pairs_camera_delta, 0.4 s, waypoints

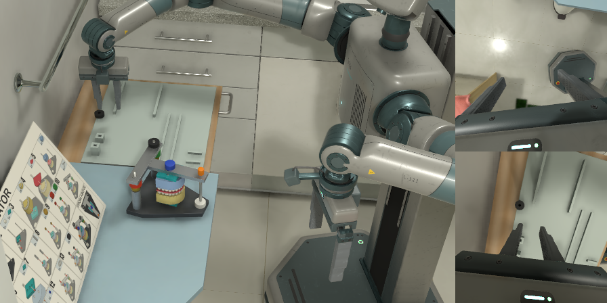R -335 -135 2043, -3 62 78, 100 2 3, 41. L 193 191 1422, -3 76 65, -19 -65 74, 128. Base. Camera 1319, 3 -76 -65

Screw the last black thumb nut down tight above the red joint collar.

R: position x=-31 y=-7 z=+53 rotation rx=+3.7 ry=-27.2 rz=-22.2 | L: position x=+0 y=+0 z=+0 rotation rx=-0.1 ry=+0.0 rz=+0.0 | base forward=+0 left=+0 turn_left=+0.0
